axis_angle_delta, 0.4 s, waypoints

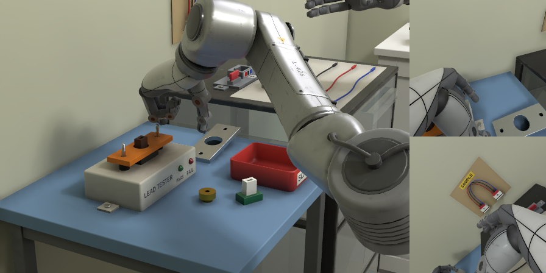R 611 -288 230, 34 93 -11, 92 -35 -14, 104, tips 9 -10 133, 25 112 135, 7 113 135, -11 113 131. L 778 60 78, -1 -41 -91, -100 4 0, 37, tips 13 -14 134, 16 -87 135, 7 -47 79, -11 -44 70. Camera 343 1008 443, 36 -86 -35, -92 -38 -1

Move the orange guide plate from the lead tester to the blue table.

right position: 0.0 0.0 0.0; rotation: 0.74 0.41 -0.53 0.1
left position: 2.1 8.0 1.2; rotation: 1.00 -0.05 -0.01 5.2; gripper: 3.6; thumb: -0.1 0.0 0.0; index: 0.0 0.0 0.0; middle: 0.0 0.0 0.0; ring: 0.0 0.0 0.2
